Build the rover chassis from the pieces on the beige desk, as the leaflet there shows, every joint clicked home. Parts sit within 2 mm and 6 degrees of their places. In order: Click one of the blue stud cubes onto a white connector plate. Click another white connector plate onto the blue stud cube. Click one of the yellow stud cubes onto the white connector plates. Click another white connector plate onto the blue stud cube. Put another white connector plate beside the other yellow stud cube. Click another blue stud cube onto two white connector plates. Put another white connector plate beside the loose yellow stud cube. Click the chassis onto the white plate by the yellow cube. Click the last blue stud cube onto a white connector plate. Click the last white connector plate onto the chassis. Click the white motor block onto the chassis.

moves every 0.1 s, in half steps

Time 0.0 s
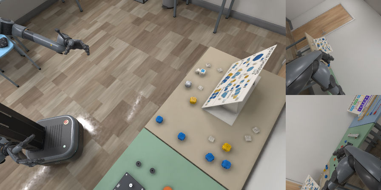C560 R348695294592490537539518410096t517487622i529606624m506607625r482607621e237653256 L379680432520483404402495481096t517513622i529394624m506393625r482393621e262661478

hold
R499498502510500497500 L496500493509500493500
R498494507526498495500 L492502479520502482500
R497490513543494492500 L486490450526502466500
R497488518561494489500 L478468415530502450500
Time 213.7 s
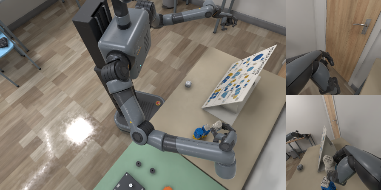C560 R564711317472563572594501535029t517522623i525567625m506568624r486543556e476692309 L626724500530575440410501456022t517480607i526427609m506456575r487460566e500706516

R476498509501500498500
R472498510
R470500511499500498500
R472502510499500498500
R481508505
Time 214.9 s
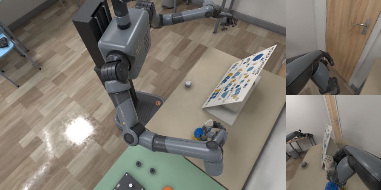C560 R556714320474563573594498535029t517522623i525567625m506568624r486543556e465697309 L626724500530575440410501456022t517480607i526427609m506456575r487460566e500706516

R500500500
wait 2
R500500500
R500502500
R499504498498500499500
R499504498
R498504501500500500500
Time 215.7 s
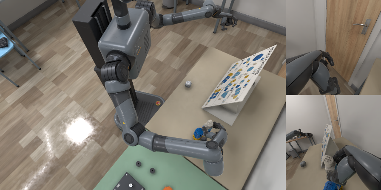C560 R556714320474564572594498535029t517522623i525567625m506568624r486543556e465697309 L626724500530575440410501456022t517480607i526427609m506456575r487460566e500706516

R498506501t504534488
R500506500
R500508500
R500510500
R500512500
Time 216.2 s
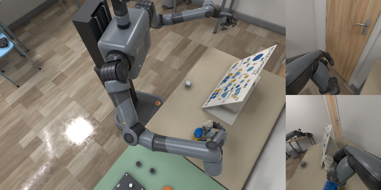C560 R556716320475564573594498535029t517522623i525567625m506568624r486543556e465697310 L626724501530575440410501456022t517480607i526427609m506456575r487460566e500706516

R500512500
R500512500
R500514500
R500516500
R498520501
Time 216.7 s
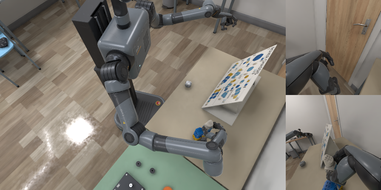C560 R556716320475564573594498535029t518522623i525568625m506567624r486543556e466698310 L626724501530574440410501456022t517480607i526427609m506456575r487460566e500706516

R501502498500500500500t501534488m500485494
R499500498
hold
Rt504534488i498481493
hold
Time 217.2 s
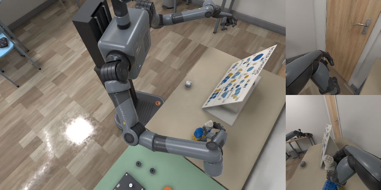C560 R556716320475564573594497535029t517522623i525568625m506567624r486543556e466698310 L626724501530575440410501456022t517480607i526427609m506456575r487460566e501706516

hold
hold
R498504501
R498500501501500502500
R498496501
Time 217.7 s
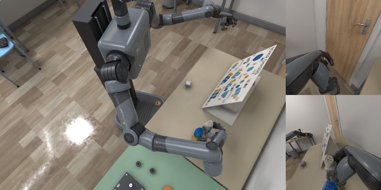C560 R556716320474564573594498535029t518522623i525568625m506567624r486543556e465698310 L626724500530575440410501456022t517480607i526427609m506456575r487460566e500706516

R500490500
R500486500
R501484502
R500484500
R500490500
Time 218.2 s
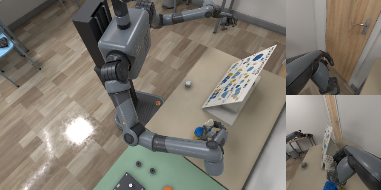C560 R556712320474564573594498535029t517522623i525568625m506567624r486543556e465697309 L626724500530575440410501456022t517480607i526427609m506456575r487460566e500706516

R500496500
Rt505534488i498481494m500484493
hold
hold
hold
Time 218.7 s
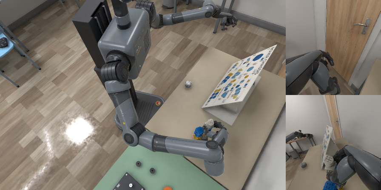C560 R556712320474564573594498535029t518522623i525568625m506567624r486543556e466697309 L626724500530575440410501456022t517480607i526427609m506456575r487460566e500706516

hold
hold
R501496498491500498500
R505496496484500494500
R507494496479498491500
R509496493474496491500
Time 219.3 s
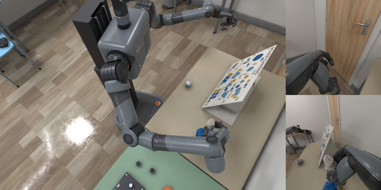C560 R558712319477574564593498536029t518522623i525568625m506567624r486543556e465696308 L626724500530575440410501456022t517480607i526427609m506456575r487460566e500706516

R509498493470494490500
R505502496468494488500
R502506501467492486500t506535488
R499510504469492486500
R494514510469490486500
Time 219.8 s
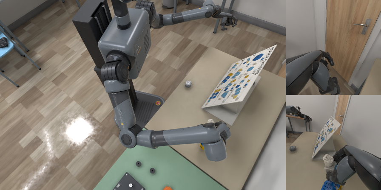C560 R559714318483590540591499542029t520522624i525568625m506567624r486543556e463694307 L626724500530575440410501456022t517480607i526427609m506456575r487460566e500706516

R490520515469490486500
R485524521469492486500
R482526524468492484500
R479528529468492484500
R478530533469494486500
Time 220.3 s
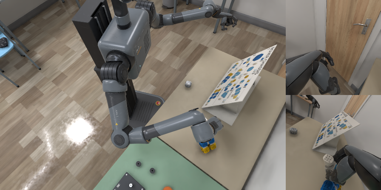C560 R555722323496600508587500550029t520522624i525568625m506567624r486543556e452697307 L626724500530575440410501456022t517480607i526427609m506456575r487460566e500706516

R478530533471496485500t503535488m500486494
R480528531470496483500
R483528530470498483500
R485530529470500483500
R485534527470500483500
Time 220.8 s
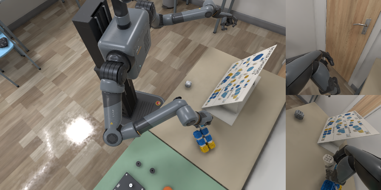C560 R551729330510598483586501551029t520522624i525568625m506567624r486543556e441700311 L626724500530575440410501456022t517480607i526427609m506456575r487460566e500706516

R486536525470498483500
R488536522468500484500
R489536520468500484500
R490536517471500485500t502535488
R491534513475500486500
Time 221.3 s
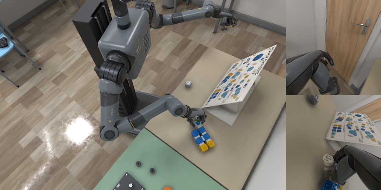C560 R548739335524587456586502551029t520522624i525568625m506567624r486543556e432706319 L626724500530575440410501456022t517480607i526427609m506456575r487460566e500706516

R494530510478500488500
R496524507482498488500
R497518505487498491500
R497512505491500496500
R499506502495500497500
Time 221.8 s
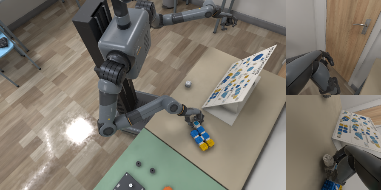C560 R547745336531577444586502551029t519522624i525568625m506567624r486543556e428710325 L626724500530575440410501456022t517480607i526427609m506456575r487460566e500706516

R500502500498500499500
hold
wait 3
R500500500
R500502500
hold
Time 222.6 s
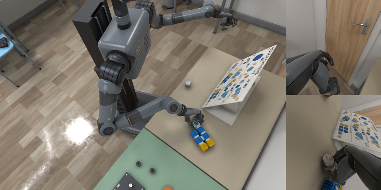C560 R547746336532576444586502551029t519522624i525568625m506567624r486543556e427710326 L626724500530575440410501456022t517480607i526427609m506456575r487460566e500706516

R498502501
R498502501
R500502500
hold
hold
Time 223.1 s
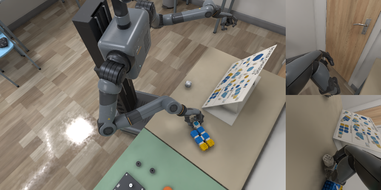C560 R547746336532576443586502551029t519522624i525568625m506567624r486543556e427710326 L626724500530575440410501456022t517480607i526427609m506456575r487460566e500706516

hold
Rt501527492i499485496m500489496
Rt500509498i500495499m500496499
Rt500499500i500501500m500501500
Ri500501500
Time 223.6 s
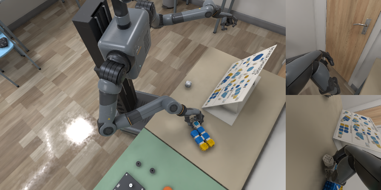C560 R547746336532576443586502551032t519520624i526569625m506568625r486543556e427710326 L626724500530575440410501456022t517480607i526427609m506456575r487460566e500706516

Rt501499500i500502500m500501500
Rt501499500i500502500m500502500
Rt500496500i501505500m500505500r500499502
Rt499492500i501510500m500511500r500499505
Rt498493500i501509500m500511500r500499505
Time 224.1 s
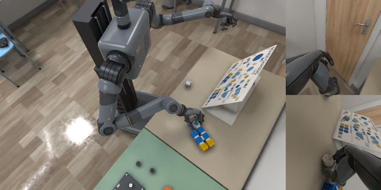C560 R547746336532576443586502551043t519516624i526576625m506575625r487542558e427710326 L626724500530575440410501456022t517480607i526427609m506456575r487460566e500706516

Rm500507500r500499505
Rr500499505
Rt499500500r500499504
Rr500499503
hold
